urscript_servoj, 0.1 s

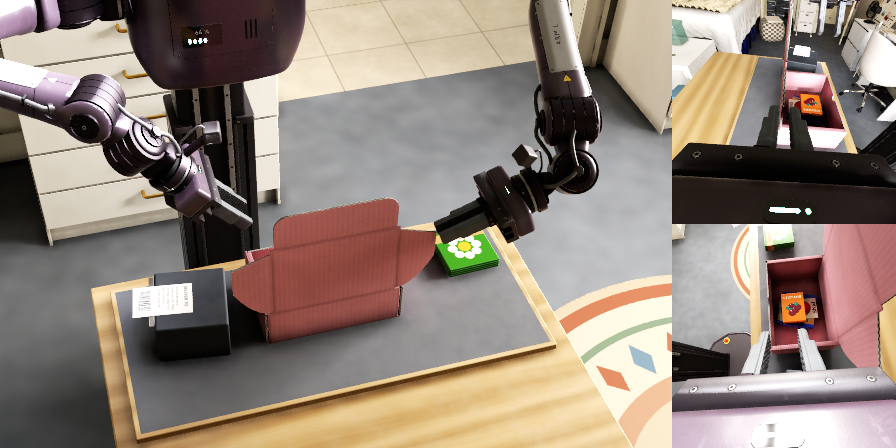R joints 106 58 -110 126 -40 17 -105, 397 -37 1102, 1 67 -74, 100 -1 0, 32. L joints 98 71 -122 86 -23 68 -133, 500 256 1086, 1 -94 -34, -100 -1 0, 12. Torso joints 822. Base. Camera 1502 -222 2151, -69 21 -69, 28 96 2
servoj([1.8487, 1.0101, -1.9137, 2.2054, -0.6956, 0.2931, -1.8336]) # right
rq_move(181) # right
servoj([1.7110, 1.2369, -2.1228, 1.5035, -0.4016, 1.1840, -2.3277]) # left
rq_move(226) # left
set_torso([0.822])
set_base([0.000, 0.000, 0.0000])

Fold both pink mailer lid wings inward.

servoj([1.7448, 1.1773, -1.9323, 2.0658, -0.5428, 0.5317, -2.0436]) # right
rq_move(227) # right
servoj([1.7073, 1.2329, -2.1221, 1.4966, -0.3989, 1.1877, -2.3264]) # left
set_base([0.000, 0.000, 0.0001])
